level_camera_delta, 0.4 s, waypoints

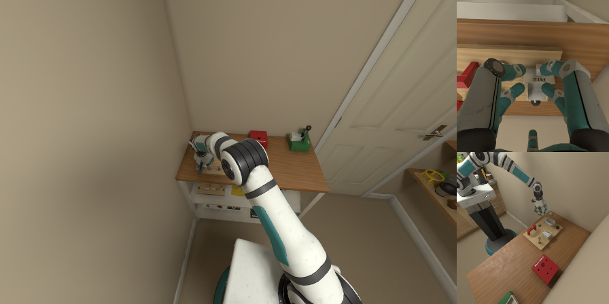R -140 773 604, 2 97 24, -54 -19 82, 97, tips 0 -30 147, 30 -10 147, 13 18 147, -69 95 129, -21 -7 147. Base. Camera 887, 0 74 67, 100 0 0

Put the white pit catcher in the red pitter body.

R487519511502503501499t500499500i500500500m500500500r500500500l500500500
